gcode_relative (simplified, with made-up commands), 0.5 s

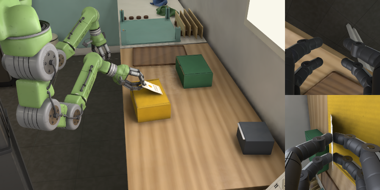R 538 65 999, 82 -19 -54, -53 12 -84, 0, tips 18 -5 146, 18 6 146, -18 5 146, -18 -6 146. L 460 418 1001, 16 4 -99, -26 97 0, 30, tips 18 24 147, 18 -23 146, -18 -23 146, -18 23 147. Base. Camera 60 -1029 1711, 34 77 -55, 91 -42 -3

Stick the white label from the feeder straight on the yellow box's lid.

T1 G91 G1 X-13.2 Y3.3 Z-32.3 A1.8 B7.2 C0.1 S0.0
T2 G91 G1 X0.0 Y0.0 Z0.0 A0.0 B0.0 C0.0 S30.5
